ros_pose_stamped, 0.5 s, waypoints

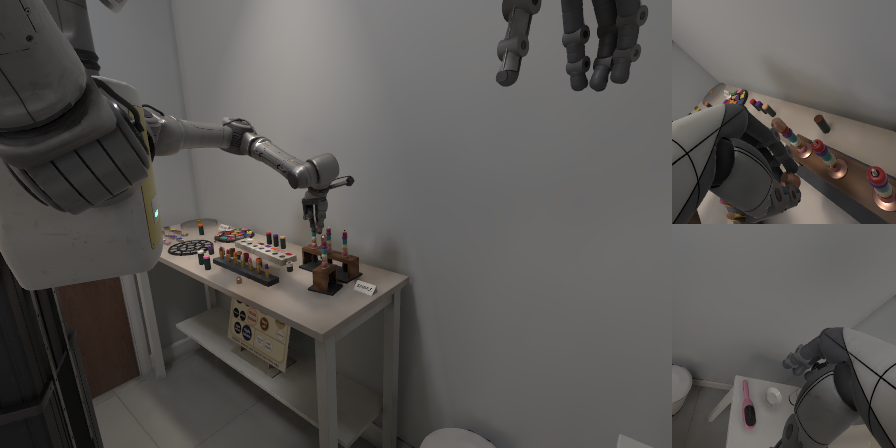R 500 -454 1338, 0 0 -100, 100 0 0, 104, tips 9 -10 133, 25 112 135, 7 113 135, -11 113 131. L 570 337 971, 0 0 -100, -4 -100 0, 11, tips 16 -37 134, 26 -65 135, 7 -63 136, -11 -46 63. Base. Camera 169 -697 1298, 39 88 -27, 91 -42 -2
right_pose: {position: {x: 0.4997, y: -0.4542, z: 1.3378}, orientation: {x: -0.707, y: -0.707, z: 0.000, w: 0.001}}
right_gripper: {position: 0.1037}
right_thumb: {thumb_x: 0.0088, thumb_y: -0.0100, thumb_z: 0.1331}
right_index: {index_x: 0.0249, index_y: 0.1123, index_z: 0.1349}
right_middle: {middle_x: 0.0065, middle_y: 0.1127, middle_z: 0.1353}
right_ring: {ring_x: -0.0114, ring_y: 0.1131, ring_z: 0.1313}
left_pose: {position: {x: 0.5699, y: 0.3368, z: 0.9711}, orientation: {x: 1.000, y: -0.019, z: 0.001, w: 0.002}}
left_gripper: {position: 0.0106}
left_thumb: {thumb_x: 0.0163, thumb_y: -0.0369, thumb_z: 0.1341}
left_index: {index_x: 0.0258, index_y: -0.0647, index_z: 0.1350}
left_middle: {middle_x: 0.0065, middle_y: -0.0628, middle_z: 0.1358}
left_ring: {ring_x: -0.0106, ring_y: -0.0455, ring_z: 0.0632}
base: {forward: 0.0000, left: 0.0000, turn_left: 0.000}

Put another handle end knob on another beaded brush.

right_pose: {position: {x: 0.4999, y: -0.4544, z: 1.3376}, orientation: {x: -0.707, y: -0.707, z: 0.000, w: 0.001}}
right_thumb: {thumb_x: 0.0088, thumb_y: -0.0099, thumb_z: 0.1331}
left_pose: {position: {x: 0.6163, y: 0.3608, z: 0.9888}, orientation: {x: 0.995, y: 0.101, z: 0.000, w: 0.001}}
left_gripper: {position: 0.0000}
left_thumb: {thumb_x: 0.0153, thumb_y: -0.0431, thumb_z: 0.1330}
left_index: {index_x: 0.0249, index_y: -0.0617, index_z: 0.1340}
left_middle: {middle_x: 0.0066, middle_y: -0.0588, middle_z: 0.1338}
left_ring: {ring_x: -0.0106, ring_y: -0.0455, ring_z: 0.0631}
base: {forward: 0.0001, left: 0.0001, turn_left: 0.000}
